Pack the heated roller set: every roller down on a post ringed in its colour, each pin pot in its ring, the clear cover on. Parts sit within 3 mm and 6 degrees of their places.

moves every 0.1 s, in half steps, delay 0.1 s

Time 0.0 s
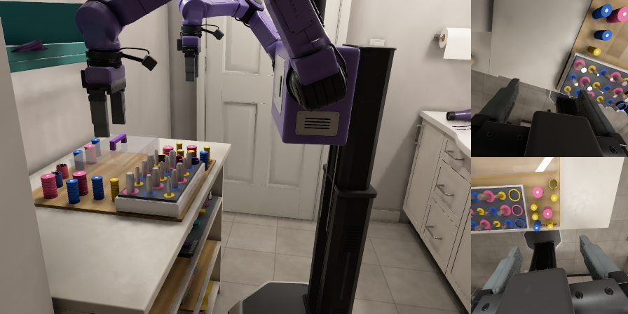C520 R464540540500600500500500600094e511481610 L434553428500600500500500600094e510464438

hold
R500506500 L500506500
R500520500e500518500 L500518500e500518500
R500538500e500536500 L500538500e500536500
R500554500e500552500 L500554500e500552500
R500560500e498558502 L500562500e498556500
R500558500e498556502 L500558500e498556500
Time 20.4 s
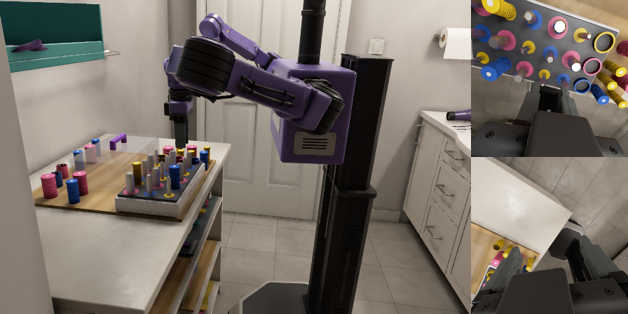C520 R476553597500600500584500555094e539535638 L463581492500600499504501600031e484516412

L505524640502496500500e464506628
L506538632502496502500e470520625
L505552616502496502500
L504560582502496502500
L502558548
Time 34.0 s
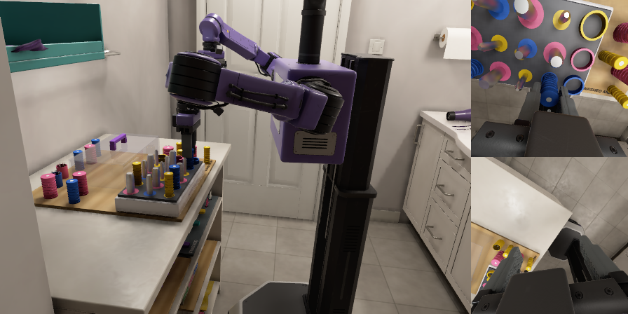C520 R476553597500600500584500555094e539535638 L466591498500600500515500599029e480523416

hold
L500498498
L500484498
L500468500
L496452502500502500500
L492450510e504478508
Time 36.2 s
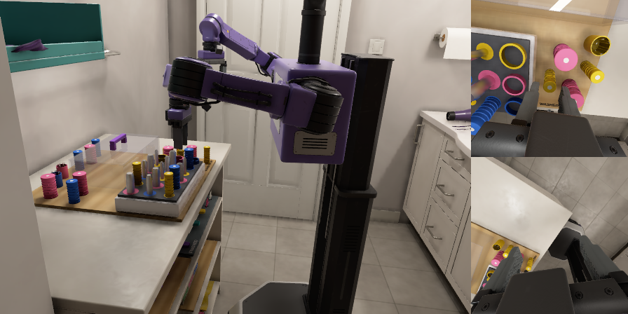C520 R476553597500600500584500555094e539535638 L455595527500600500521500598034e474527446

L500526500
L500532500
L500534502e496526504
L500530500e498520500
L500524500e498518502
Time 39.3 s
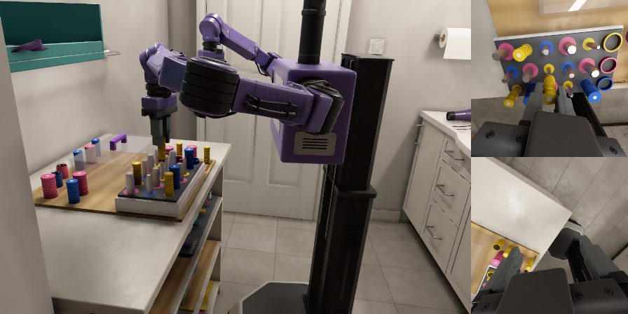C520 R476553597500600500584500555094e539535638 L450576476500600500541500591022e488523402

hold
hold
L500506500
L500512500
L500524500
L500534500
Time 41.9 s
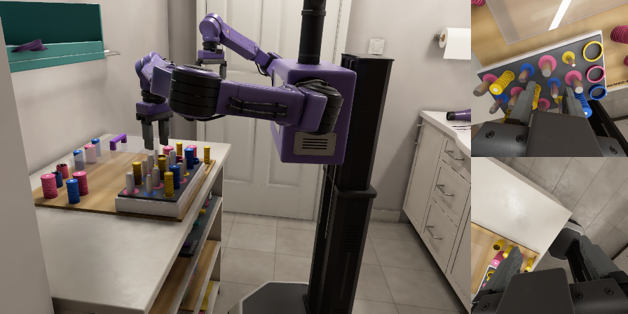C520 R476553597500600500584500555094e539535638 L444582491501600500559500581045e480528413

L503534644500480502500e468504629
L503544642502484500500e476518629
L499550638502492500500e484528633
L498550632502500502500e494534626
L497544610502504502500e501534608
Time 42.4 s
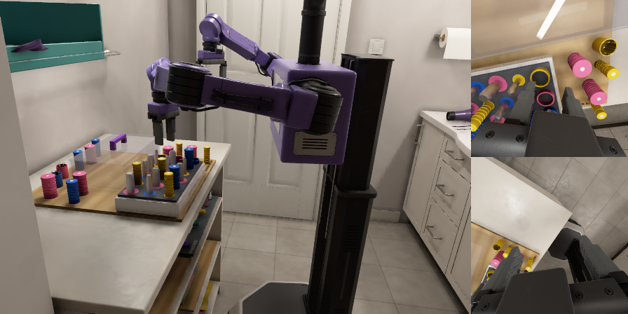C520 R476553597500600500584500555094e539535638 L444588518501600499550500586045e474529440

L496532582502506502500
L498520546502506502500
hold
hold
hold
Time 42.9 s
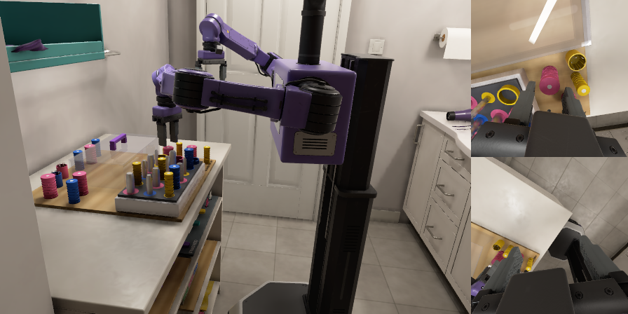C520 R476553597500600500584500555094e539535638 L444595534500600500554500584045e475534456

L500500500
hold
L500504502
L498510502
L498520502
L500528500
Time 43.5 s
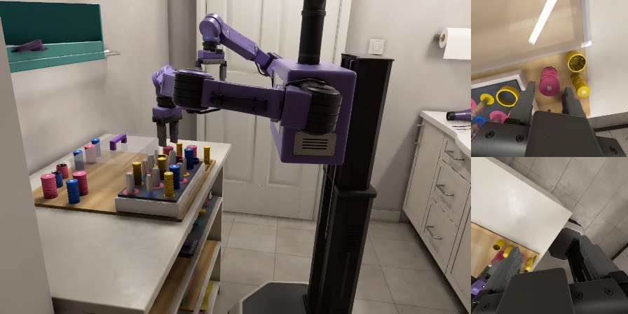C520 R476553597500600500584500555094e539535638 L444595534500600500554500584045e475534456

L500534500
L500534500
L500528500
L500518500
L500510498
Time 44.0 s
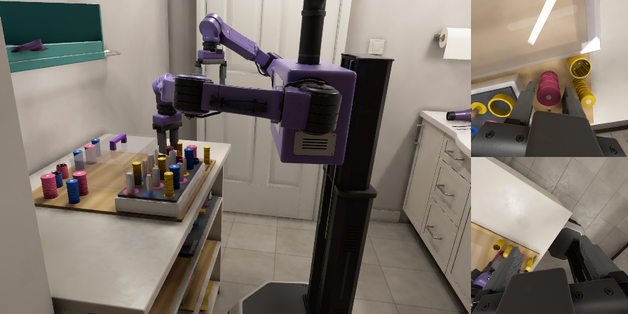C520 R476553597500600500584500555094e539535638 L444602534500600500554500584045e475537457

Le498512500
hold
hold
L500500500500500500485
hold
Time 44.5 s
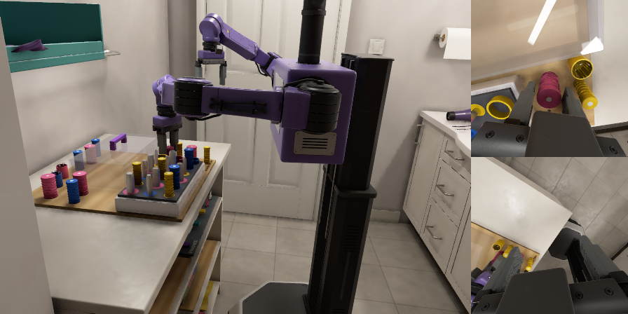C520 R476553597500600500584500555094e539535638 L444603534500600500554500584045e475539456

hold
L500500500500500500492
L500490498
L500470496
L503446488500502500500
L507424476500506500500
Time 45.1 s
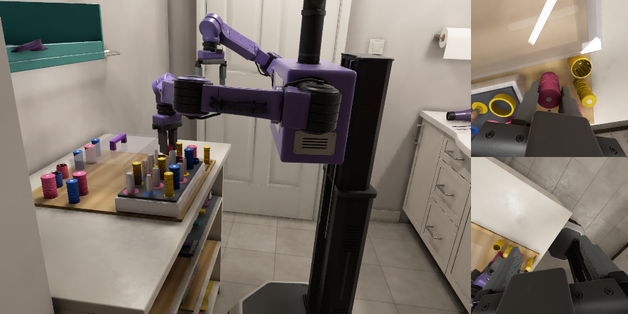C520 R476553597500600500584500555094e539535638 L443600534500600500554500584035e475538456

L514410457500512500500e498450448
L519406435500514498500e499452428
L526412415500516498500e502456408
L531424397498518498500e509458392
L533438389498518498500e513468391
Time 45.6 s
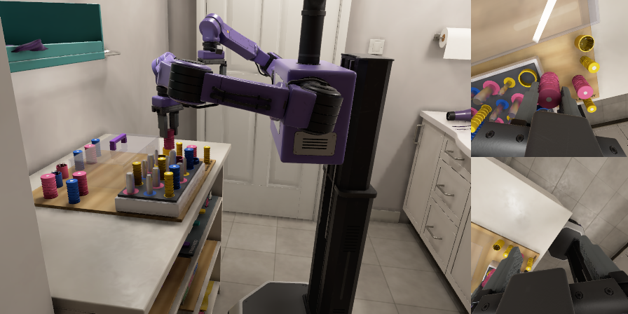C520 R476553597500600500584500555094e539535638 L447583523500600501560500580035e474528445

L533456387498516498500e519478389
L531472399498514498500e521492403
L526490417498510500500e520498421
L517500443498508500500e515504447
L510502468e509500470
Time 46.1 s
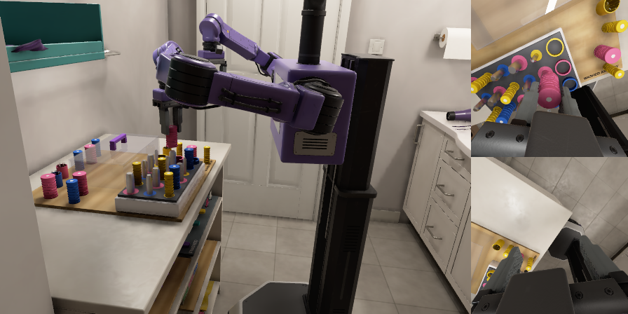C520 R476553597500600500584500555094e539535638 L453576502499600500568500573035e477524424

L505502488
hold
hold
hold
L500506500
L500512500
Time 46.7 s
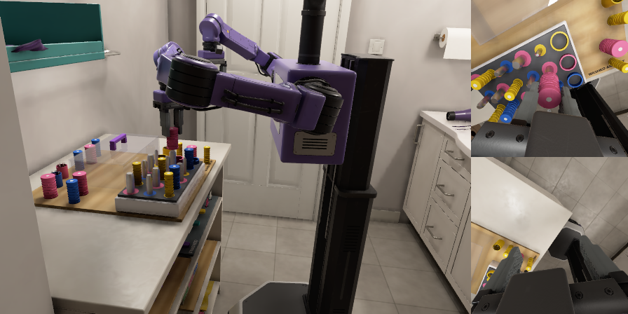C520 R476553597500600500584500555094e539535638 L453576500500600500569500572035e479524420

L500524500
L500534500
L500546498
L500554500e494536498
L500554500
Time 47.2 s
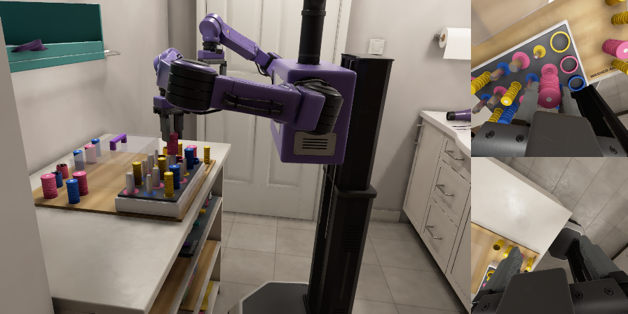C520 R476553597500600500584500555094e539535638 L453581500500600500569500572035e478527420

L500550500
L500536500
L502524498
L502514500
L502508500500500500510
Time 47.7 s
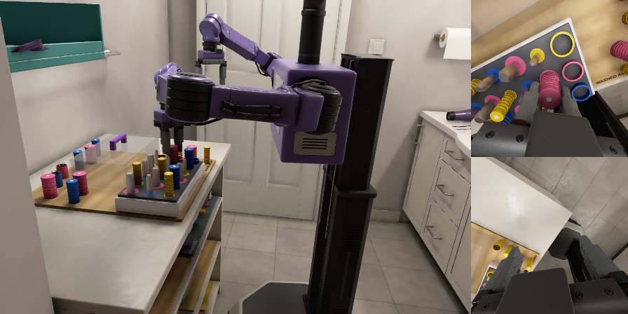C520 R476553597500600500584500555094e539535638 L453590500500600500569500572035e477532420

L500504500500500500506
hold
hold
L500496500500502500500
L498478498500516500500
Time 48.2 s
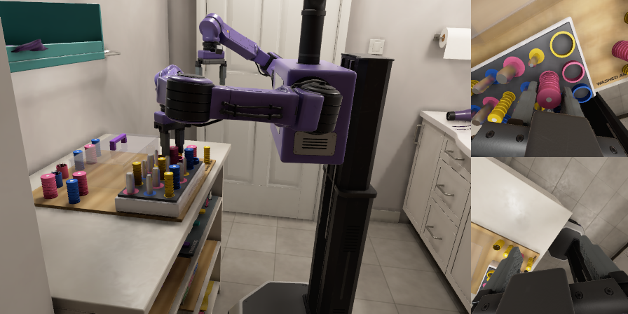C520 R476553597500600500584500555094e539535638 L453591500500600500569500572041e477533419

L498458502500528500500
L495442518e497480516
L496442538500512498504
L507460570500496498500
L520488595500490500500e484482583
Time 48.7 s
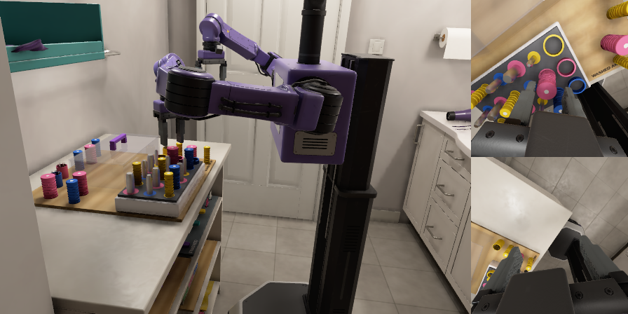C520 R476553597500600500584500555094e539535638 L453583503500600500578500563045e477530422

L535522614e483500595
L540544620e485520605
L542560624502504500500e489534614
L538562622502508500500e497536610
L531554604502510500500e501536596
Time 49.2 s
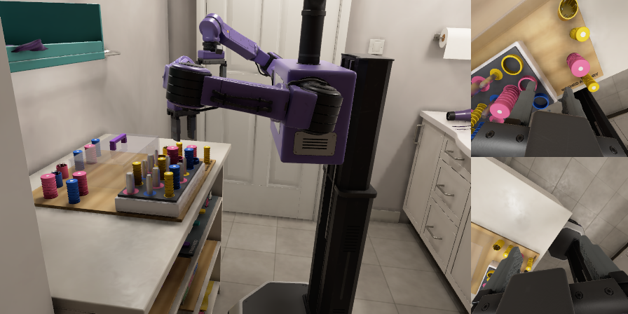C520 R476553597500600500584500555094e539535638 L460588526500600499576500565045e474530441

L522540577502510500500
L514522543
hold
L502504504
hold
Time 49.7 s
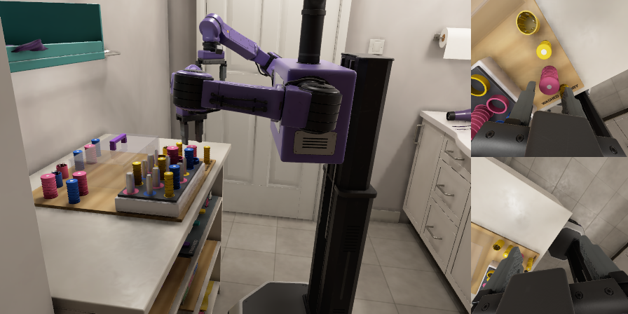C520 R476553597500600500584500555094e539535638 L464595539500600500579500562045e475535456

hold
hold
L500504500
L500512500
L500524500
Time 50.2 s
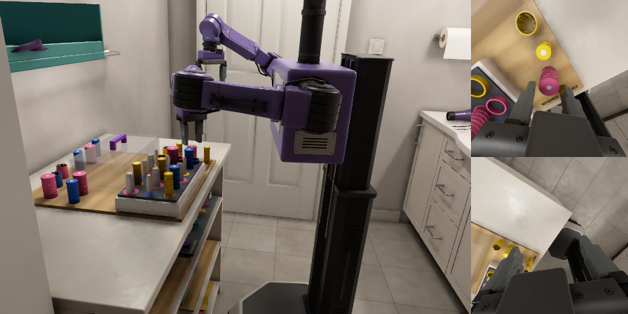C520 R476553597500600500584500555094e539535638 L464595539500600500579500562045e475535456

L500534500
L500536500
L500532500
L500522500e500516500
L500514500e500512498
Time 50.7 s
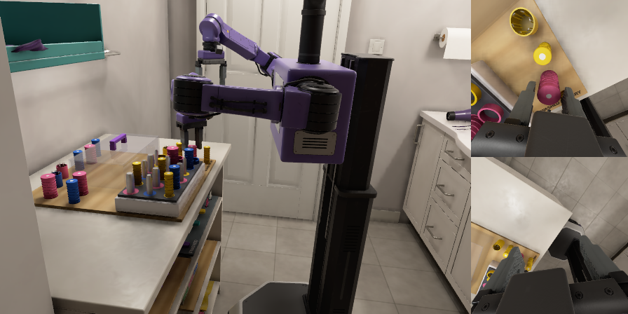C520 R476553597500600500584500555094e539535638 L463601539500600500579500561045e474538456

Le500508500
hold
L500500500500500500485
hold
hold
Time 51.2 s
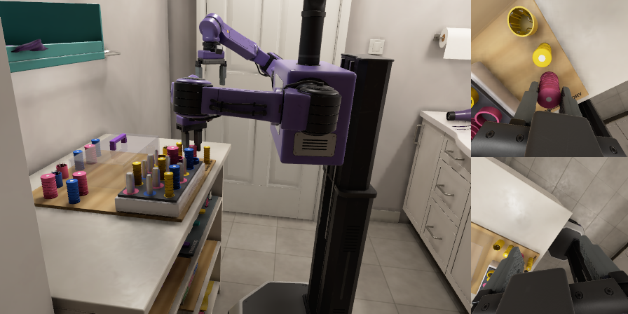C520 R476553597500600500584500555094e539535638 L463603539500600500579500561035e474539456

hold
L500488498
L500470494500500500492
L499444480500502500500e497472478
L500424458e496460460
L501410434e497450434
L500404412500504500500e502442412
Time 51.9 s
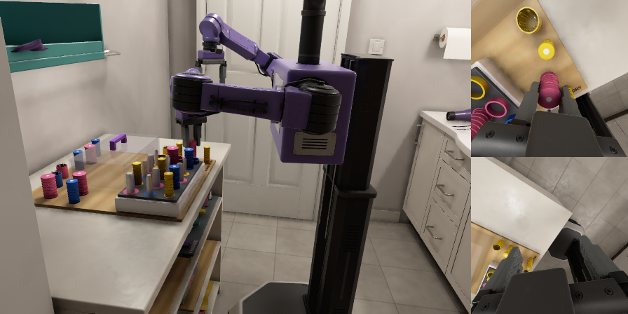C520 R476553597500600500584500555094e539534638 L463595537500600500579500561034e474535453

L501404394e507446398
L500412382498504500500e515448387
L502426372498504500500e522462381
L500442364498504500500e530474377
L501462356498504498500e538490370
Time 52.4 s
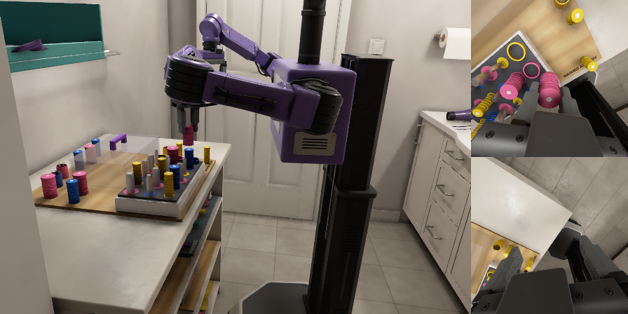C520 R476553597500600500584500555094e539535638 L463579518500600501580500559034e476525432

L501482352498504498500e548502368
L501500356498504498500e554514374
L502512364498504500500e560520385
L501518384498504500500e554526406
L500520408e547522428
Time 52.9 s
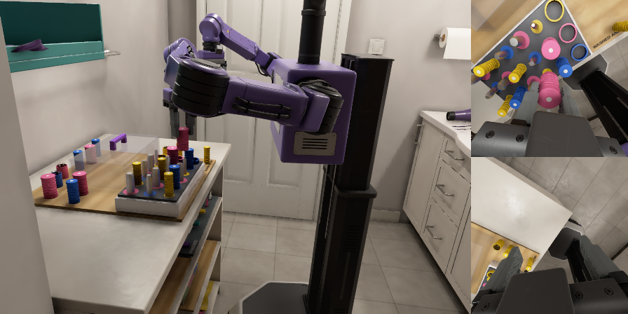C520 R476553597500600500584500555094e539535638 L463573487500600501582500557034e485526406

L501516438e532518455
hold
L501504486
hold
hold
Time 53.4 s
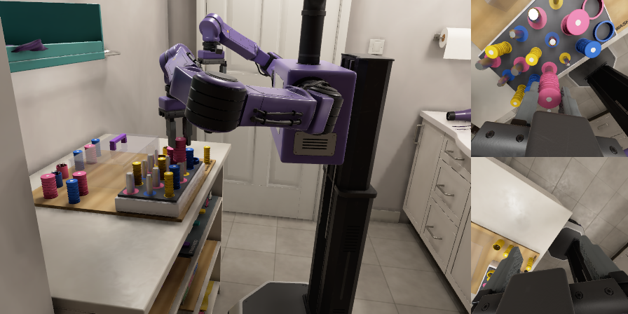C520 R476553597500600500584500555094e539535638 L463576474500600500583500556034e491529395

L500500500
hold
L500504500
L500512500
L500524498
L500534498
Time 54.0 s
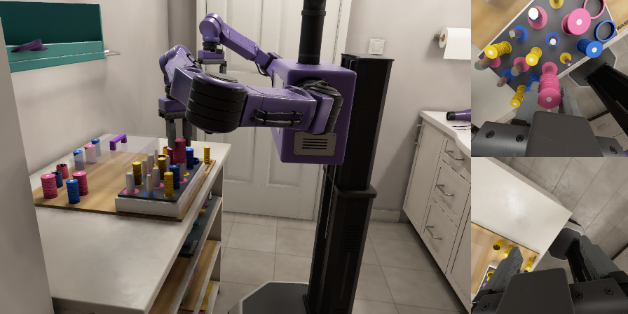C520 R476553597500600500584500555094e539535638 L463577474500600500583500556034e491529395

L500546498
L500554500
L500556500e496534500
L500550500e496532502
L500538500
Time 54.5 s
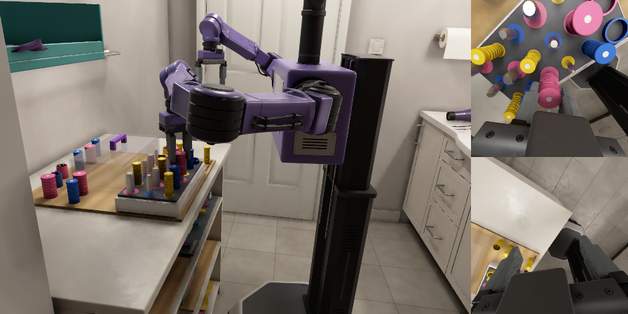C520 R476553597500600500584500555094e539535638 L463587474500600500583500556034e491534395

L500526500
hold
L500506500500500500510
L500502500500500500506
hold
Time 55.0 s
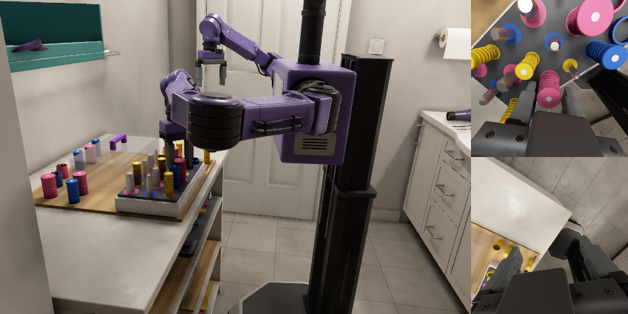C520 R476553597500600500584500555094e539535638 L463591474500600500583500556044e491537395

hold
L500496500500502500500
L500480500500508500500
L498460504500514500500
L495442518500516500500
L496438538e476468533
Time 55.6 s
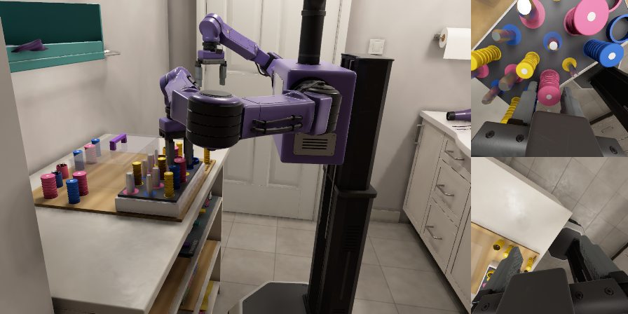C520 R476553597500600500584500555094e539535638 L463589474500600500585500553040e491536395

L505452570500502500500e461468556
L517474601500494500491e448474582
L530496624500490500500e443476599
L536510636500490500500e445482612
L537522640500490500500e448494624
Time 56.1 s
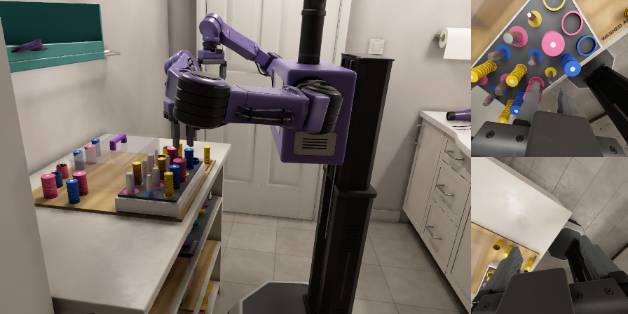C520 R476553597500600500584500555094e539535638 L464580486500600500586500551031e483530407

L537530640e456502628
L535538640502494500500e466508629
L534542638e476514631
L532548638e484526631
L530548632e494528632
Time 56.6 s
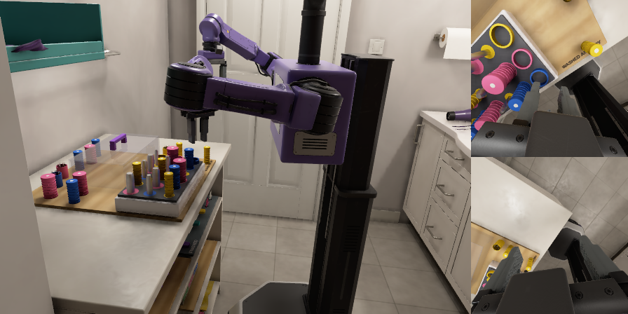C520 R476553597500600500584500555094e539535638 L472586517500600499583500556031e475529434

L523544609e501526608
L516534581e504524576
L510520547
hold
hold
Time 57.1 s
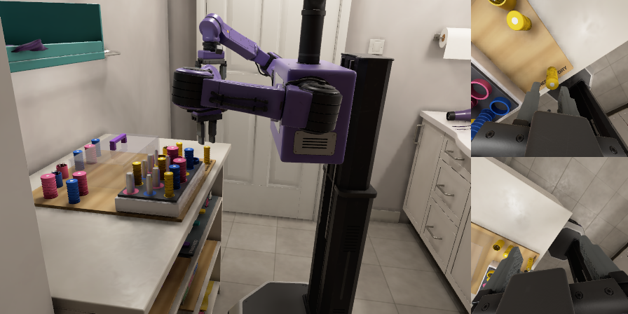C520 R476553597500600500584500555094e539534638 L477594538500600499583500556031e474534454

hold
hold
L498506500
L496514500
L496524500
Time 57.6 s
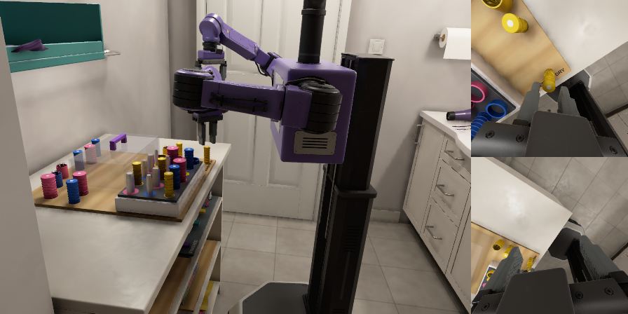C520 R476553597500600500584500555094e539534638 L477595539500600500583500556031e474534455

L498532500
L500534500
L502532500
L500524500
L500514500e500512502
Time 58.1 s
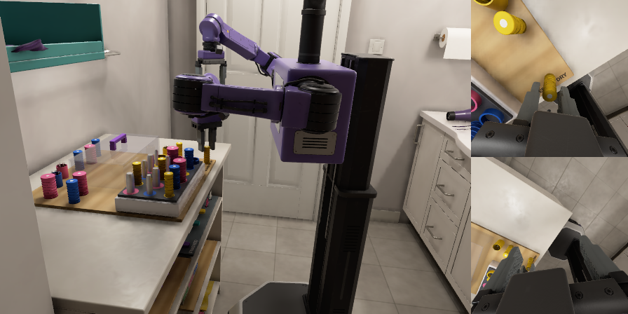C520 R476553597500600500584500555094e539535638 L476601539500600500583500556031e474537455

L500506500e500510502
Le500506502
hold
L500500500500500500485
hold
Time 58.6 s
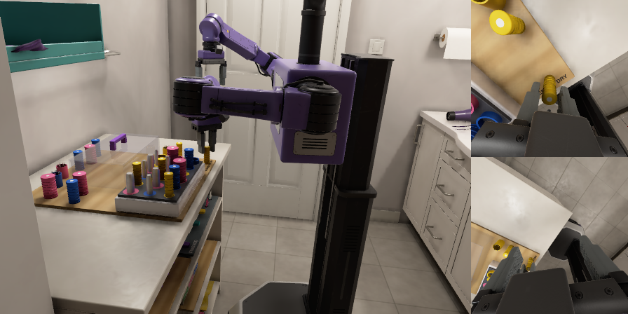C520 R476553597500600500584500555094e539535638 L476602539500600500583500556031e474539455

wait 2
L500498500500500500492
L500480496
L498458490500502500500
L493430470e498462466
L489412445500504500500e499452446
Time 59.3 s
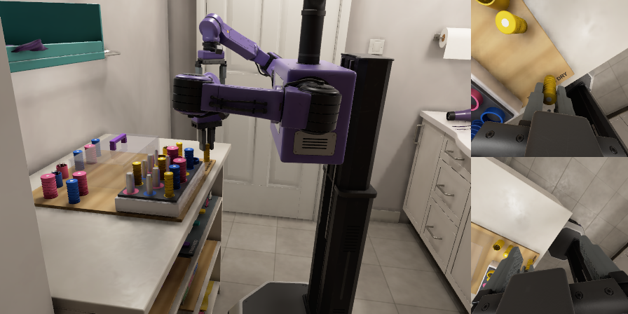C520 R476553597500600500584500555094e539535638 L476599538500600500583500556022e474537455

L484402421e500450420
L479402401500504500500e505448404
L475410387498504500500e511452390
L474422377498506500500e517464385
L472440369e526476377
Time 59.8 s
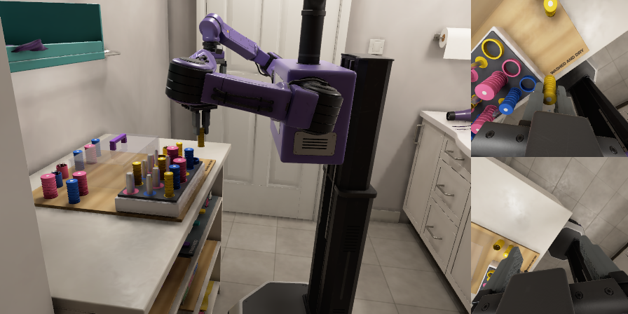C520 R476553597500600500584500555094e539535638 L472580521499600501585500553022e474527439

L470456362498506498500e534488373
L471476360e540502376
L472494365498504498500e543514386
L477510391498504500500e538524408
L484522421
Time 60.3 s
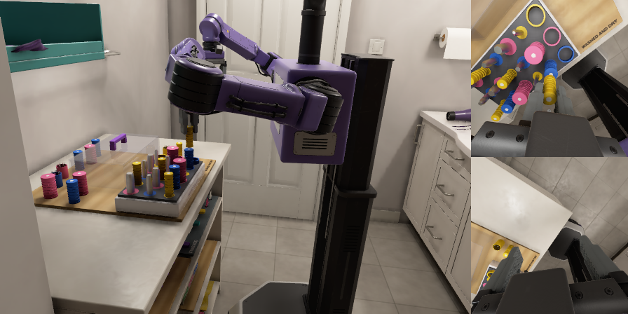C520 R476553597500600500584500555094e539535638 L466573494500600501586500551022e481525413

L490520457
hold
hold
L500502498
hold
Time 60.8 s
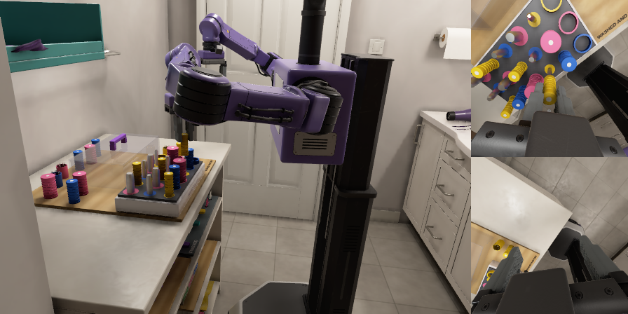C520 R476553597500600500584500555094e539535638 L464576486500600500587500550022e485528405

hold
hold
L500504500
L500510500
L500522500
L500534500
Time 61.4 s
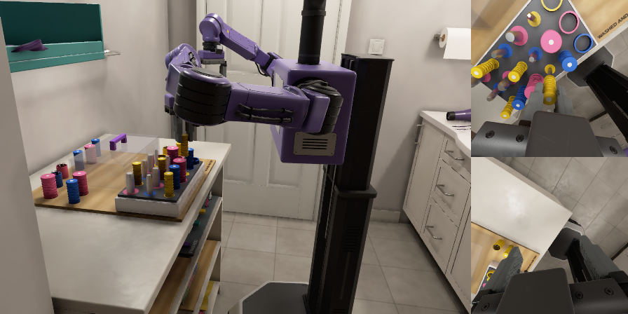C520 R476553597500600500584500555094e539535638 L464576486500600500587500550022e485529405

L502548500
L502556500e496538498
L500556500
L500550500
L500536498
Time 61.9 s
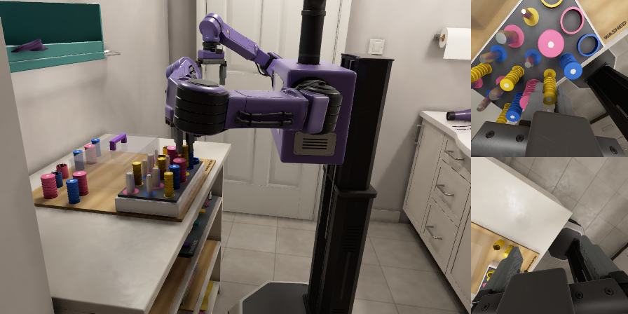C520 R476553597500600500584500555094e539535638 L465586486500600500587500550022e484534404

L500524500
L500512500
L500506500500500500510
L500502500500500500506
hold
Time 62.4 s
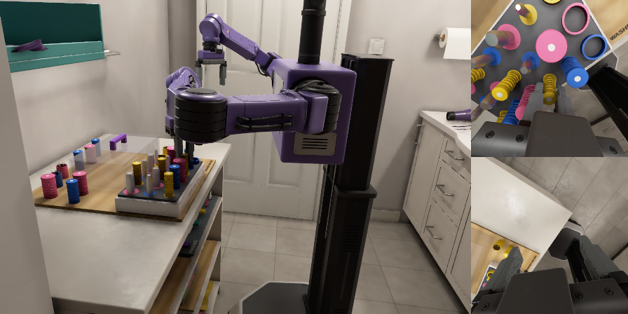C520 R476553597500600500584500555094e539535638 L464591486500600500587500550022e484537404

hold
L502498500
L500480500500502500500
L500460502500504500500
L495442514500502500500e493470516
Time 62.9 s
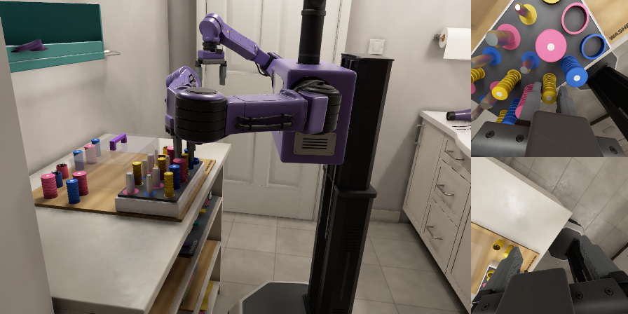C520 R476553597500600500584500555094e539535638 L464590486500600500587500549028e484537404

L492440532500496500500
L485454565500490500500
L479476595500486500504e460476592
L474500621500482500500e454488616
L472514633500482500500e458500630
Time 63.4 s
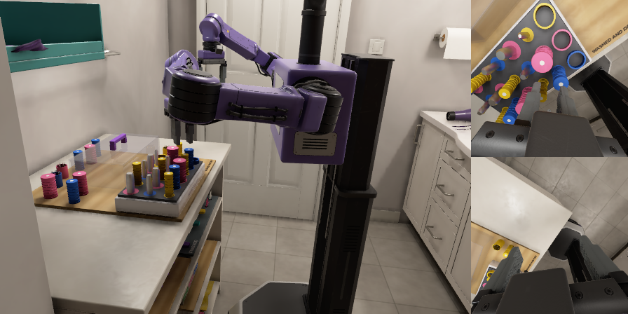C520 R476553597500600500584500555094e539535638 L462581494500600500585500552029e480530413

L469526639500482500500e466508637
L469532639502482500500e475514639
L469538639502482502500e487518638
L470542637502482502500e500524636
L472542629502482502500e508530637
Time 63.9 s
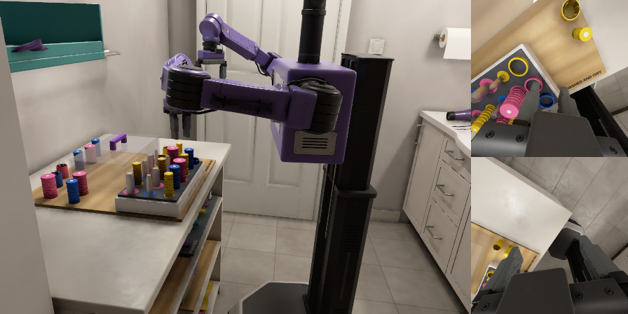C520 R476553597500600500584500555094e539534638 L456586525501600499577500564032e474531440

L472542617502484502500
L480538593502488502500
L485534567502490502500
L490522540
hold
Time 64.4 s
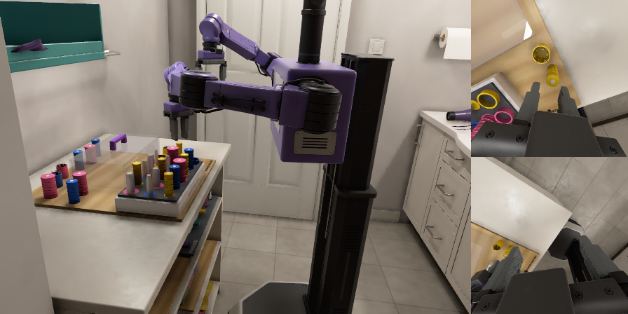C520 R476553597500600500584500555094e539534638 L452594546501600499570500571032e477536465

hold
hold
hold
hold
L500506502
L500514502
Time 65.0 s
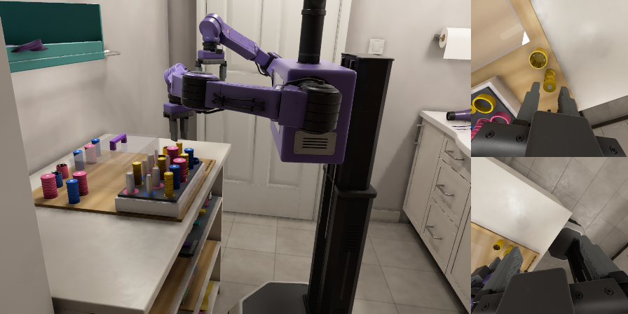C520 R476553597500600500584500555094e539535638 L451595547500600500570500571032e478537467

L500526502
L500534500
L500536500e498522500
L500532500e500522500
L500522500e500516502
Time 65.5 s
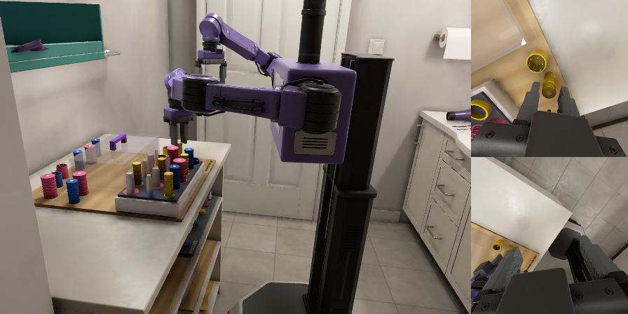C520 R476553597500600500584500555094e539535638 L451600547500600500570500571032e478539468

L500514498e500510498
hold
hold
hold
L500500500500500500485
